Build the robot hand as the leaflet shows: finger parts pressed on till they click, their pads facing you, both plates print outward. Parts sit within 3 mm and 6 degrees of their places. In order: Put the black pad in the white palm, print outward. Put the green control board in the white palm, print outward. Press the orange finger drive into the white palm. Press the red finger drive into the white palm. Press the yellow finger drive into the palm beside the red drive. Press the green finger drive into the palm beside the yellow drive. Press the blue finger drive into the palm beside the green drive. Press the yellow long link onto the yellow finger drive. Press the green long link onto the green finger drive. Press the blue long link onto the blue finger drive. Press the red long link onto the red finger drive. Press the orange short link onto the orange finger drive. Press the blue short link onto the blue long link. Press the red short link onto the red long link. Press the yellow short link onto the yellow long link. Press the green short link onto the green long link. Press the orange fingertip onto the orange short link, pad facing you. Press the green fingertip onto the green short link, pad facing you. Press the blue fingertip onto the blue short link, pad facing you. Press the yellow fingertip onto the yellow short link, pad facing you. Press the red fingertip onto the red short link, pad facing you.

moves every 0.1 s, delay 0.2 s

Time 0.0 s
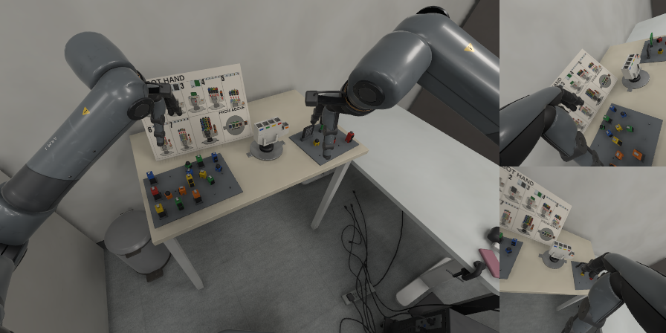C549 R543584345501600500505500600096t517487622i529606624m506607625r482607621e615562276 L448588358500600500496500400096t517513622i529394623m506393625r482393621e396589278 E503549

hold
B500500495
B500500484
B500500467
R502500500 L502499500 B500500451
R504500499 L504499500 B500500440
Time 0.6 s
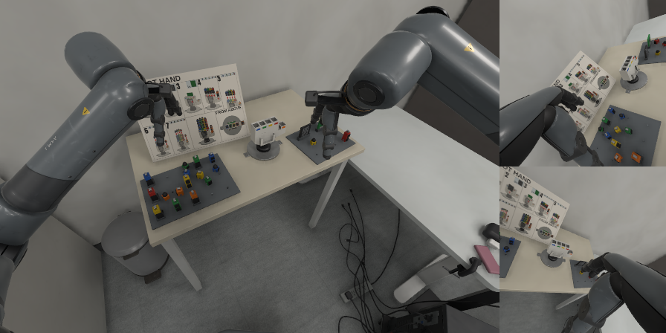C549 R543584345501600500505500600096t517487622i529606624m506607625r482607621e616562276 L449588358500600500496500400096t517513622i529394623m506393625r482393621e397589278 E503549

B500500433
B500500430
L500500500 B500500430
B500500435
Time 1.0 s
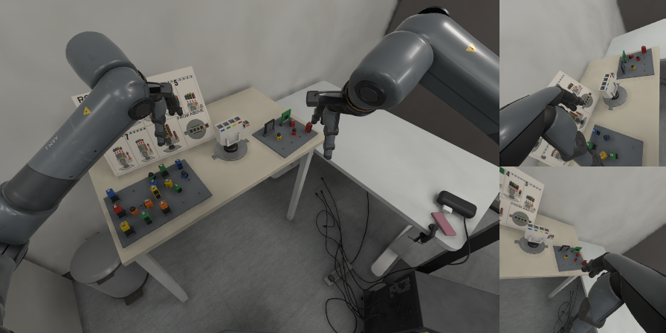C549 R544584345501600500505500600096t517487622i529606623m506607625r482607621e615562276 L449588358500600500496500400096t517513622i529394623m506393625r482393621e396589278 E503549

B500500444
L499500499 B500500456
R499500500 B500500471
L497500499 B500500487
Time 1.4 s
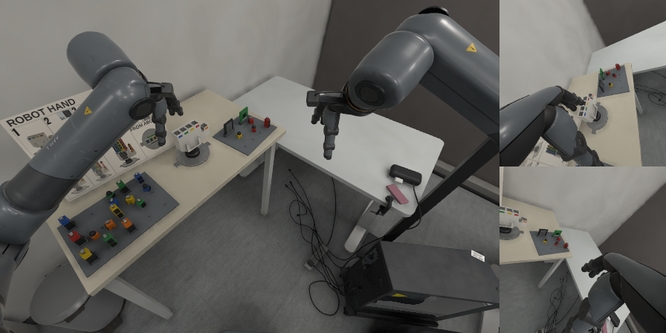C549 R544584345500600500505500600096t517487622i529606623m506607625r482607621e615562276 L449588358499600500496500400096t517513622i529394623m506393625r482393621e396589278 E503549

R497500500 B503500498
L497500500 B510500502
R499500502 B519500503
B528500503
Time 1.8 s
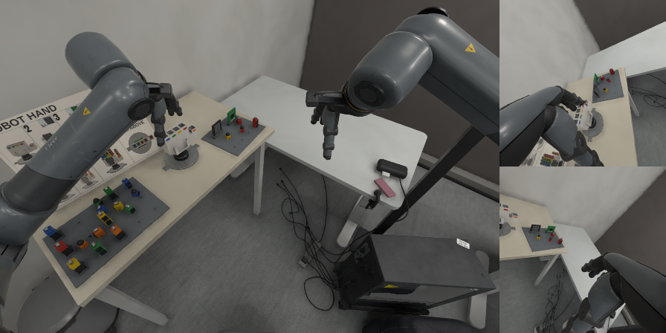C549 R543584346501600501505499600096t517487622i529606623m506607625r482607621e616562277 L449588359500600500496500400096t517513622i529394623m506393625r482393621e396589279 E503549

B536500503
B544500503
B550500504
B555500505
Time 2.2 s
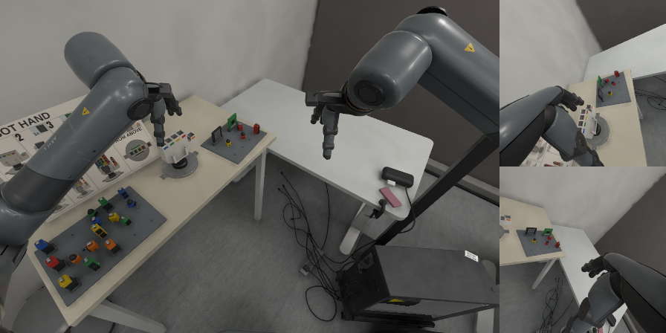C549 R543584346501600500505500600096t517487622i529606624m506607625r482607621e615562274 L448588358500600500496500400096t517513622i529394623m506393625r482393621e396589276 E503549

B560500506
B564501506
B566501506
B566500504
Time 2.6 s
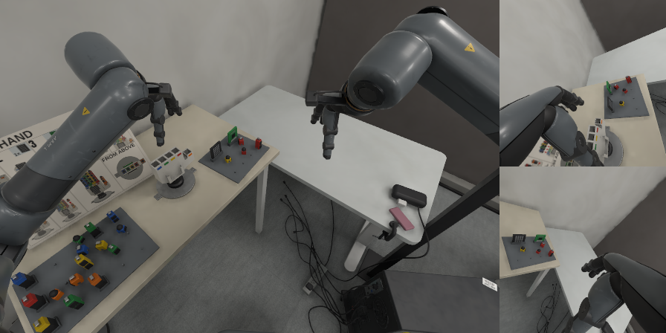C549 R543584346501600500505500600096t517487622i529606623m506607625r482607621e615562277 L448588358500600500496500400096t517513622i529394623m506393625r482393621e396589278 E503549

B566500503
B566500505
B564500506
L500500500 B560500505
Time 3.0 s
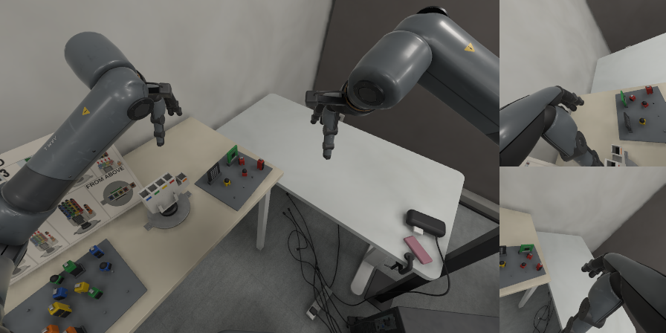C549 R543584345501600500505500600096t517487622i529606623m506607625r482607621e615562273 L448588358500600500496500400096t517513622i529394623m506393625r482393621e396589275 E503549

B555500505
B549500505
B543500504
B536500503
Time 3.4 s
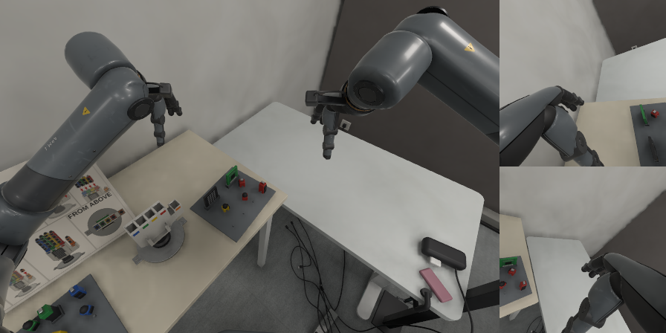C549 R543585345501600500505500600096t517487622i529606623m506607625r482607621e615562276 L449588358500600500496500400096t517513622i529394623m506393625r482393621e396589277 E503549

B528500502
B519500502
B511500501
B503500502
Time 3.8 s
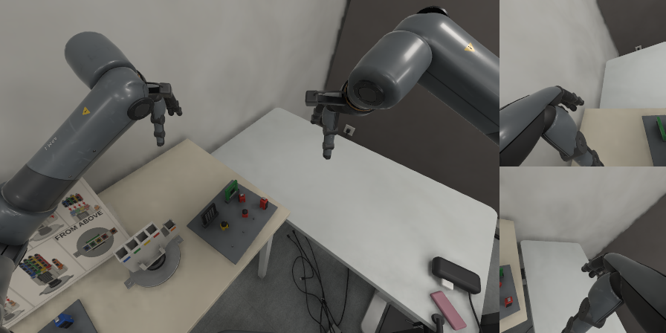C549 R543585345501600500505500600096t517487622i529606623m506607625r482607621e615562275 L448588358500600500496500400096t517513622i529394623m506393625r482393621e396589276 E503549

B500500507
B499500518
B500500530
R498501502 L498501501 B500500541
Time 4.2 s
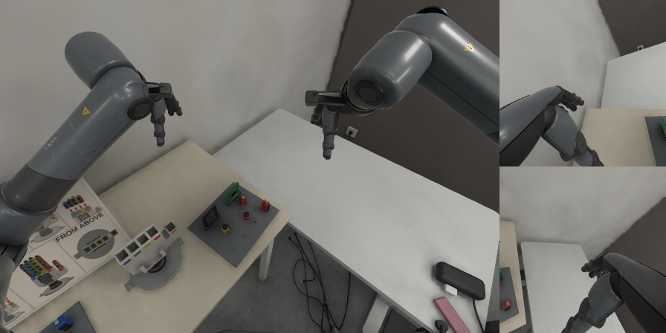C549 R543584346500600500505500600096t517487622i529606623m506607625r482607621e615562277 L448588358499600500496500400096t517513622i529394623m506393625r482393621e395589279 E503549

R497500501 B500500549
L498500499 B500500557
B500500563
R499500499 L499499499 B500500569
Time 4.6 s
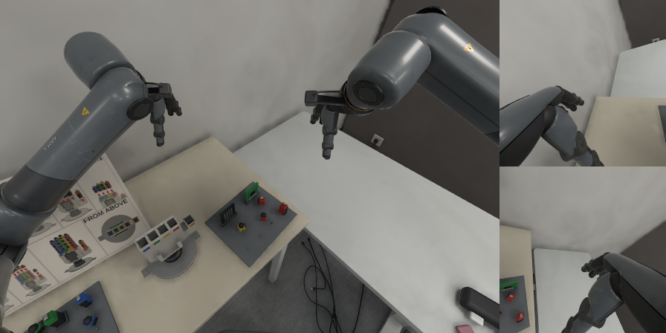C549 R543584345501600500505500600096t517487622i529606623m506607625r482607621e615562276 L448588358500600500496500400096t517513622i529394623m506393625r482393621e396589278 E503549

L499500500 B500500574
R499500501 B500500578
B500500580
B500500580
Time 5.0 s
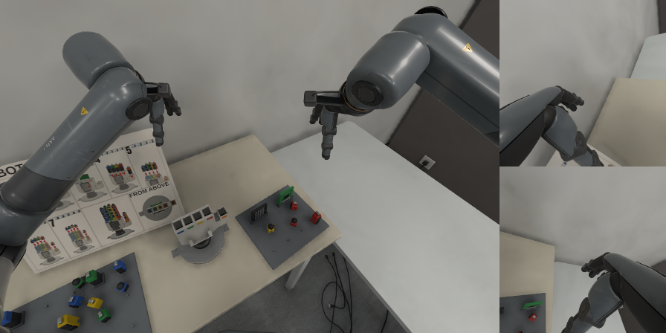C549 R543584346501600500505500600096t517487622i529606623m506607625r482607621e617562273 L448588358500600500496500400096t517513622i529394623m506393625r482393621e397589281 E503549

B500500579
B500500577
B500500573
B500500568
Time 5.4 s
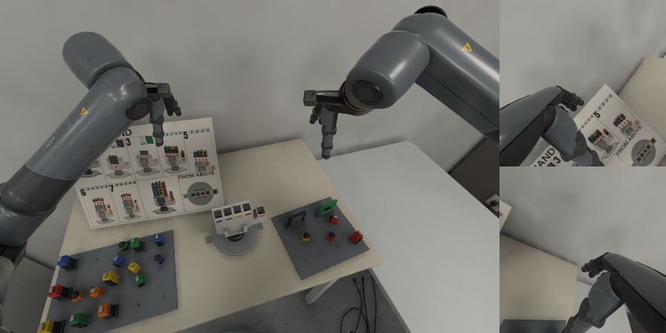C549 R543584346501600500505500600096t517487622i529606623m506607625r482607621e615562277 L448588358500600500496500400096t517513622i529394623m506393625r482393621e396589278 E503549

B500500561
R501500499 B500500553
B500500544
L502500500 B500500535
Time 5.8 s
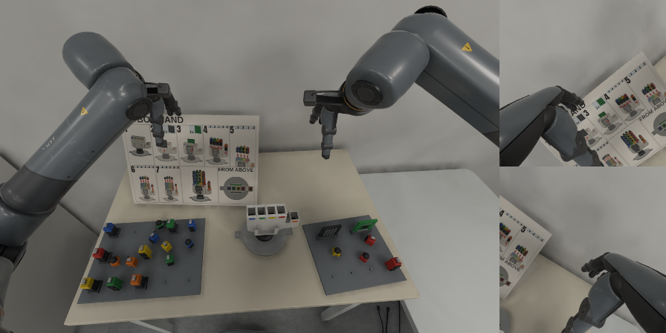C549 R543584346501600500505500600096t517487622i529606623m506607625r482607621e615562277 L448588358500600500496500400096t517513622i529394623m506393625r482393621e396589277 E503549

B500500525
R502500500 B500500514
L502499500
R502500499
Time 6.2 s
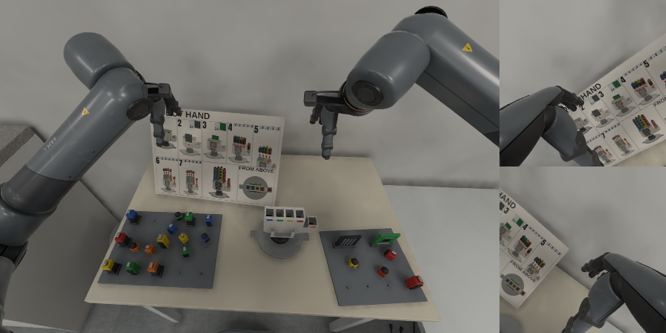C549 R543584346501600500505500600096t517487622i529606623m506607625r482607621e615562277 L448588358500600500496500400096t517513622i529394623m506393625r482393621e396589278 E503549

hold
hold
hold
hold
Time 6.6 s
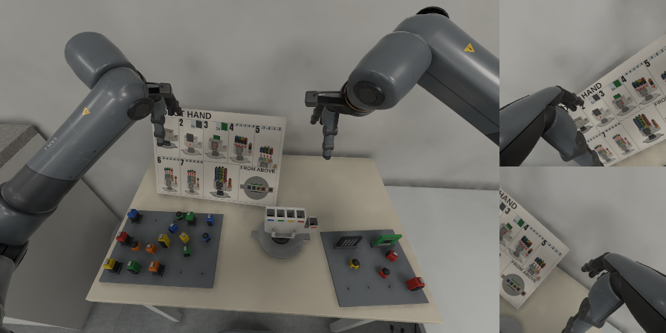C549 R543585345501600500505500600096t517487622i529606623m506607625r482607621e615562276 L449588358500600500496500400096t517513622i529394623m506393625r482393621e396589278 E503549

E496505
E489514
E485519
hold
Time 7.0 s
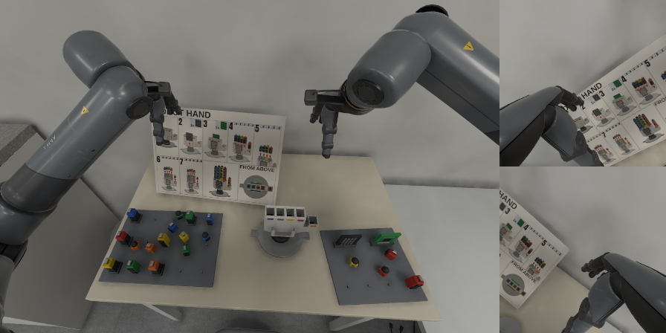C551 R540584347501600500503500600096t517487622i529606623m506607625r482607621e614561279 L445587357500600500498500400096t517513622i529394623m506393625r482393621e395589276 E502550

hold
hold
hold
hold
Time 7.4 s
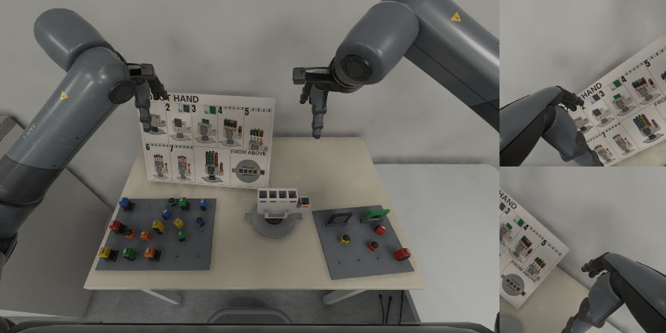C553 R537583348501600500500500600096t517487622i529606623m506607625r482607621e613560283 L441586356500600500501500400096t517513622i529394623m506393625r482393621e393588273 E500553

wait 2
R500499500 L500499500
R500496500e500496500 L500496500e500496500
R500489500e500489500 L500490500e500489500
R500483499e500483500 L500483499e500483500
R500478499e500480500 L500477499e500480501
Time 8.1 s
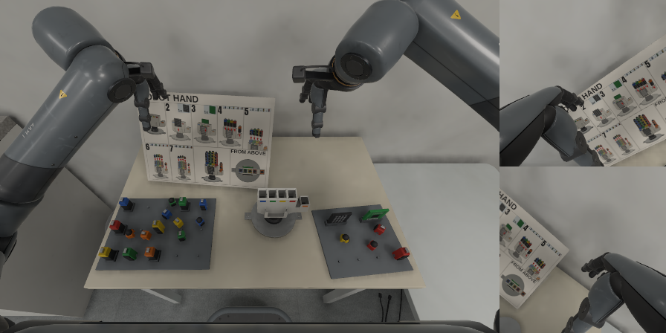C553 R537583348501600500500500600096t517487622i529606623m506607625r482607621e613560283 L441586356500600500501500400096t517513622i529394623m506393625r482393621e393588273 E500553

R500475499e499478501 L500474499e501478503
R500477500e500479501 L500477500e500479501
R500480500e500480500 L500481500e500480500
R500481500e500480500 L500481500e500480500
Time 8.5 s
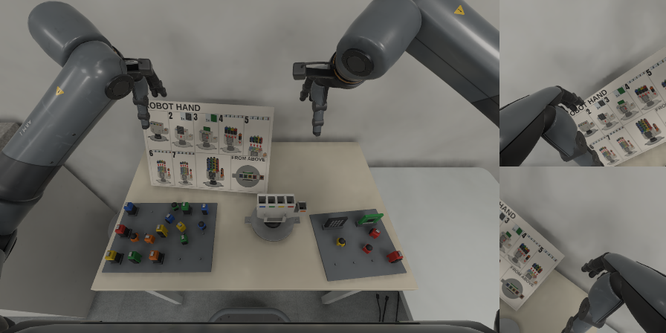C553 R537581348501600500500500600096t517487622i529606623m506607625r482607621e612561284 L441585356500600500501500400096t517513622i529394623m506393625r482393621e393588274 E500553

R500480500e500480500 L500480500e500480500
R500479500e500480500 L500479500e500480500
R500479500e500480500 L500480500e500480500
R500480500e500480500 L500480500e500480500
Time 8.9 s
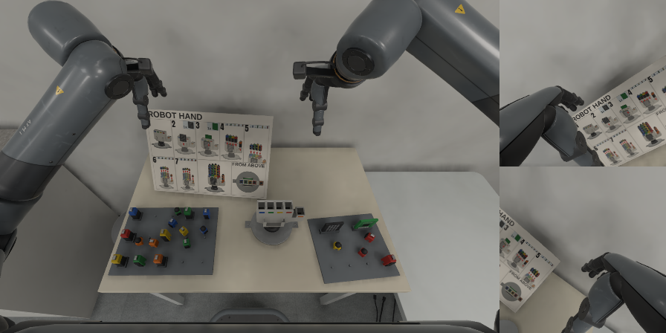C553 R537581348501600500500500600096t517487622i529606623m506607625r482607621e612561284 L441585356500600500501500400096t517513622i529394623m506393625r482393621e393588274 E500553

R500481500e500480500 L500481500e500480499
R500480500e500479500 L500480500e500479499
R500478499e500478500 L500478499e500479500
R500479499e500480500 L500479499e500480500
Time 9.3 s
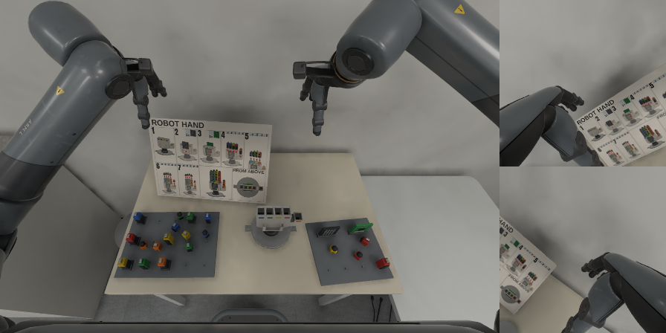C553 R537581348501600500500500600096t517487622i529606623m506607625r482607621e612561284 L441585356500600500501500400096t517513622i529394623m506393625r482393621e393588274 E500553

R500483500e500481499 L500483500e500481499
R500488500e501484499 L500488500e499483497
R500494500e501491499 L500494500e500491497
hold
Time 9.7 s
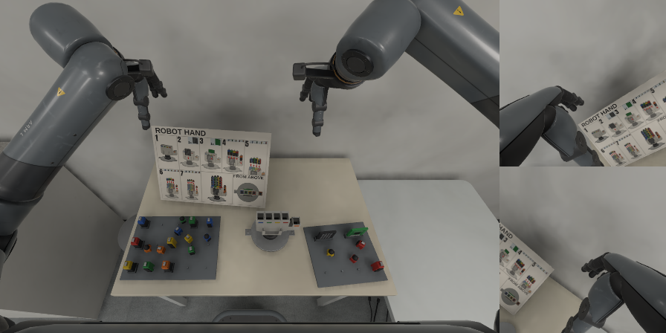C553 R537583348501600500500500600096t517487622i529606623m506607625r482607621e613561283 L441586356499600500501500400096t517513622i529394623m506393625r482393621e393588273 E500553

hold
hold
Rm500496500
Rm500476498r501485501
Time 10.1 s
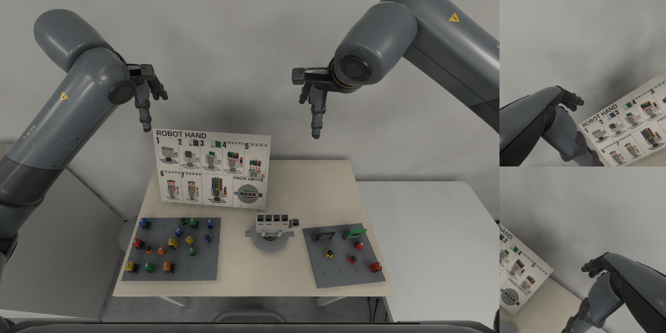C553 R537583348501600500500500600096t517487622i529606623m506607625r482607621e613561283 L441587356500600500501500400096t517513622i529394623m506393625r482393621e393588273 E500553

Rm500450481r504457493
Ri500499500m500444457r505438466
Rm500465457r503451449
Rm500487473r501477457
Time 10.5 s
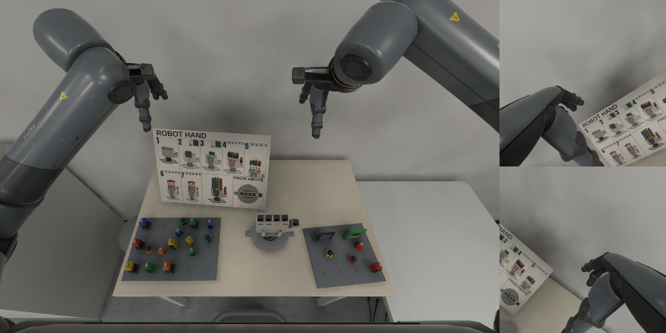C553 R537583348501600500500500600074t517487622i529605624m506550595r487551602e613561283 L441587356500600500501500400096t517513622i529394623m506393625r482393621e393588273 E500553

Rm500497491
Rm500498495r500499493
Rr500500496
R499500499m500500497
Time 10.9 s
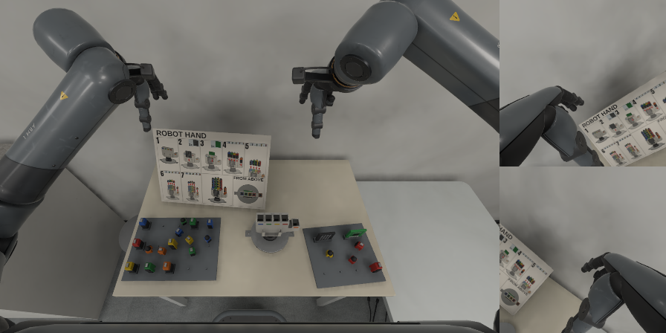C553 R537583348501600500500500600071t517487622i529605624m506544577r487539569e613561283 L441587356500600500501500400096t517513622i529394623m506393625r482393621e393588273 E500553

R496502498499500502500
R492504496498499505500
R487505494496499509500
R482506491494499512500e501508498
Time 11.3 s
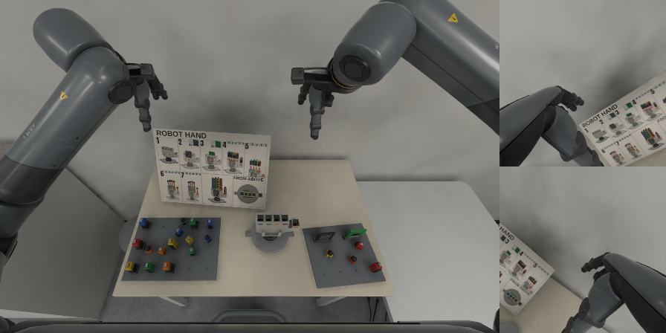C553 R535584347497600499499501600071t517487622i529605624m506544575r487540567e612562283 L441587356500600500501500400096t517513622i529394623m506393625r482393621e393588273 E500553

R478507488493499515500e501508497
R474507485492499518500e501510496
R470505482489500521500e500513496
R468501480487501524500e499516495
